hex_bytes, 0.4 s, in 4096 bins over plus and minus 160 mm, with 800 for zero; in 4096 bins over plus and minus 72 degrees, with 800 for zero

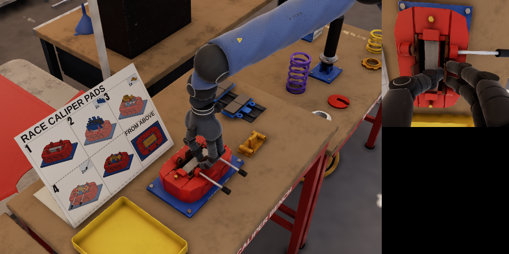R 15 901 842, 1 100 -1, 77 -1 -64, 0, tips 0 -12 176, 15 10 178, -15 10 178. Base. Camera 1000, -2 68 74, 100 2 0

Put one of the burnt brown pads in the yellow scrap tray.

7FD8036B8800800800FFF8008687B98007AF7CD8007AF7CB800800800
